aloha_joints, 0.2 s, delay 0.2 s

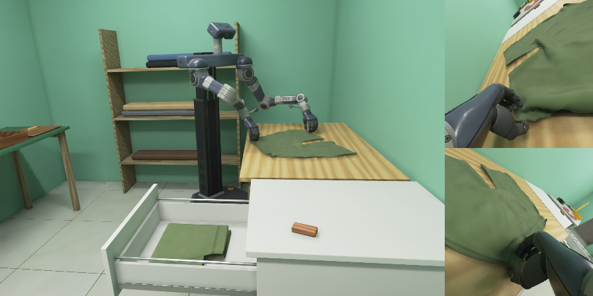R joints 4 73 -123 108 31 -94 135, 364 -18 218, 6 -2 -100, 97 -24 7, 32, tips 15 23 125, 21 71 126, 4 70 126, -12 70 122, -28 74 110. L joints 72 41 -64 76 64 -64 -44, 524 366 219, 6 -4 -100, -88 47 -7, 31, tips 15 -24 125, 21 -70 126, 4 -69 126, -13 -71 122, -28 -74 109. Torso joints 587. Base. Camera 1594 -1412 747, -71 64 -30, 68 73 -4
[1.257, 0.715, -1.125, 1.329, 1.109, -1.112, -0.759, 0.32, 0.015, -0.024, 0.125, 0.021, -0.070, 0.126, 0.004, -0.069, 0.126, -0.013, -0.071, 0.122, -0.028, -0.074, 0.109, 0.070, 1.277, -2.145, 1.883, 0.537, -1.641, 2.348, 0.34, 0.015, 0.023, 0.125, 0.021, 0.071, 0.126, 0.004, 0.070, 0.126, -0.012, 0.070, 0.122, -0.028, 0.074, 0.110, 0.587, 0.000, 0.000, 0.000]

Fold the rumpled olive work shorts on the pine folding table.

[1.256, 0.715, -1.125, 1.326, 1.109, -1.111, -0.761, 0.14, 0.015, -0.033, 0.124, 0.021, -0.060, 0.125, 0.004, -0.060, 0.125, -0.013, -0.063, 0.122, -0.028, -0.066, 0.109, 0.070, 1.269, -2.151, 1.873, 0.530, -1.633, 2.348, 0.18, 0.015, 0.030, 0.125, 0.021, 0.061, 0.126, 0.004, 0.060, 0.126, -0.012, 0.060, 0.122, -0.028, 0.067, 0.110, 0.587, 0.000, 0.000, 0.000]
